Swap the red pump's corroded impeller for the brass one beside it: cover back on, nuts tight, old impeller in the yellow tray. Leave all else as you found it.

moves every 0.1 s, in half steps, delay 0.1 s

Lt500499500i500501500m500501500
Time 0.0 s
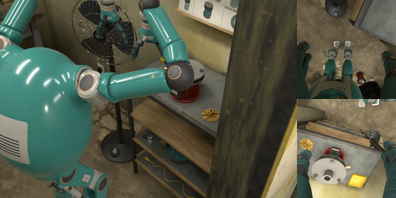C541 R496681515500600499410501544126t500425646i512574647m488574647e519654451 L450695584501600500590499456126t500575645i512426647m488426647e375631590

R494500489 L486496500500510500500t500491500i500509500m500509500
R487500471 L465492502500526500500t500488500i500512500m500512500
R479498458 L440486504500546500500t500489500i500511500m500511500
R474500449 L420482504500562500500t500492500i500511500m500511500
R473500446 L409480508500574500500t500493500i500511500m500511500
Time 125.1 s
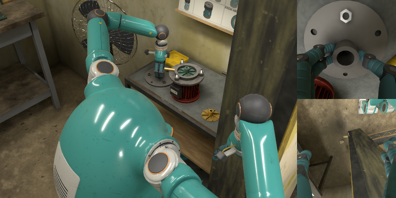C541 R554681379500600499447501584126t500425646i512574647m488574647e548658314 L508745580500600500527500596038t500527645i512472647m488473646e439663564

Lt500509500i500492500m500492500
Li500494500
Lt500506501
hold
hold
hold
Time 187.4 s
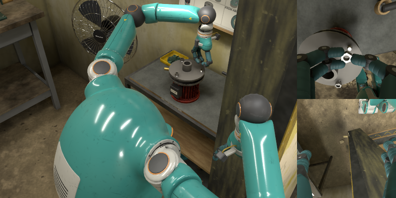C541 R554681379500600499447501584126t500425646i512574647m488574647e548658314 L552706542500600500542500409009t500515629i512489630m488491631e480656558

hold
hold
L502518498
L503534496
L501534496
L500522498
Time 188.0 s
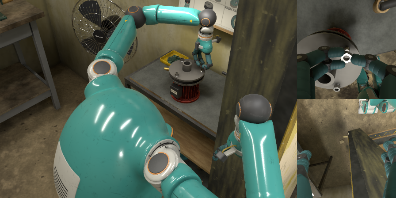C541 R554681379500600499447501584126t500425646i512574647m488574647e548658314 L552711541500600500542500409009t500515629i512489630m488491631e480658559

L500518500
L500516500
hold
hold
Lt500497499
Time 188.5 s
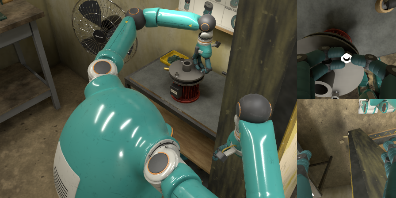C541 R553681379500600499447501584126t500425646i512574647m488574647e548658314 L552714541500600500542500409009t500516629i512488630m488491631e480659559

hold
L502502500500506500500i500504499m500503499
L502502500500538500500
L500502500500574500500
L500502498500590500500
L500502498498592500500
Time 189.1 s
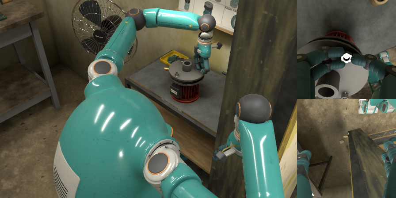C541 R553681379500600499447501584126t500425646i512574647m488574647e548658314 L552714541500600501506501400009t500516629i512488631m488491631e480661560

L500502498498592500500e500500500
L500502498500594500500
L500502498500594500500
L500502498498586502500i500503498m500502499
L500502498500554502500t500499500i500501500m500501500
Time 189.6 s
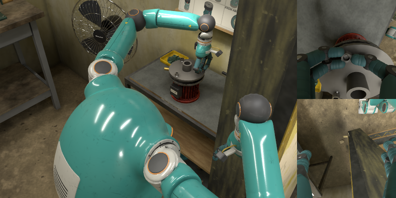C541 R554681379500600499447501584126t500425646i512574647m488574647e548658314 L552714541501600500428501431009t500515629i512488631m488491631e480662560

L500502498500520500500t500501500i500499500m500499500
Lt500502500i500498500m500498500
Lt500504500i500496500m500496500
Lt500505500i500495500m500495500
L500500498t500506500i500492500m500487500
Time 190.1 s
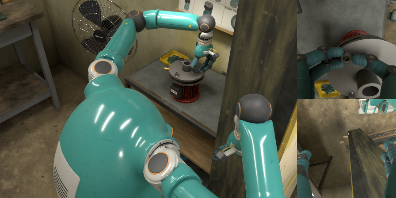C541 R554681379500600499447501585126t500425646i512574647m488574647e548658314 L552715541501600500418501443014t500519630i512486631m488488631e480663560

Lt500503500m500487500
Lm500493500
Lm500499500
hold
hold
hold
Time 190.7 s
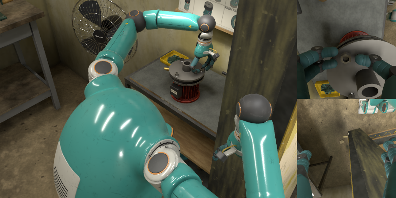C541 R554681379500600499447501585126t500425646i512574647m488574647e548658314 L552715541500600500418501443027t500523630i512479631m488478631e480663560

L500484500
L500468500
L500454500
L500450500
L500456500
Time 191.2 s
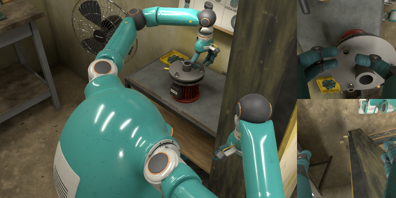C541 R554681379500600499447501584126t500425646i512574647m488574647e548658314 L552706541501600500418501443027t500523630i512479631m488478631e481659559

L500470500
L500484500
hold
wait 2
Lt500506506i500494506m500494506
Lt500521515i500478515m500478515
